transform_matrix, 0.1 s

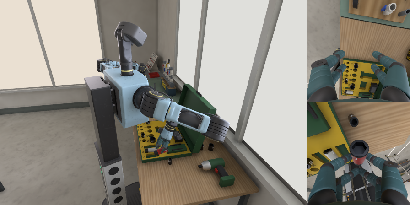R 172 -128 115, -46 1 -89, -48 -84 24, 25, tips 19 -20 130, 19 21 131, -19 5 126, -19 -5 126. L 334 430 236, 1 0 -100, 99 -17 1, 61, tips 18 39 131, 19 -39 131, -19 -39 131, -19 39 131. Base. Camera -221 -790 812, 42 79 -45, 88 -48 -1
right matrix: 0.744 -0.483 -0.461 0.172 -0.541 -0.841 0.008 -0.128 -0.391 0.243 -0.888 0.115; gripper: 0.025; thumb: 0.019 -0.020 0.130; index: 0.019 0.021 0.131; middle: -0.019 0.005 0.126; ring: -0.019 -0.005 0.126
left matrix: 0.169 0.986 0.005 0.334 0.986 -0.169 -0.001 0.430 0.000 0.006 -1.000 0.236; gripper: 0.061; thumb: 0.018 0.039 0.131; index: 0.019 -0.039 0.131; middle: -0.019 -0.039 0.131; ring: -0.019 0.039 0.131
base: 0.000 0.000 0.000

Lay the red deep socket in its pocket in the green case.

right matrix: 0.714 -0.340 -0.613 0.147 -0.239 -0.940 0.243 -0.090 -0.659 -0.027 -0.752 0.109; gripper: 0.010; thumb: 0.019 0.005 0.119; index: 0.019 -0.017 0.110; middle: -0.019 -0.014 0.114; ring: -0.019 0.014 0.114
left matrix: 0.169 0.986 0.005 0.334 0.986 -0.169 0.000 0.430 0.001 0.005 -1.000 0.236; gripper: 0.062
